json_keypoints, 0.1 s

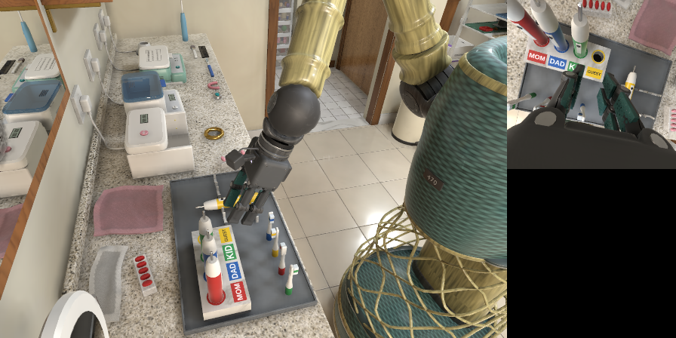R 691 -6 929, 40 -5 -91, -9 -100 1, 34. Camera 826 460 1428, -25 -73 -63, -95 32 1
{"arm": {"points": [642.5, -0.6, 1038.6, 693.1, 20.9, 928.5, 688.2, -33.2, 929.1]}}

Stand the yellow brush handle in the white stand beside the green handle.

{"arm": {"points": [667.1, -39.1, 1058.0, 689.0, -14.8, 939.4, 684.3, -68.9, 939.8]}}
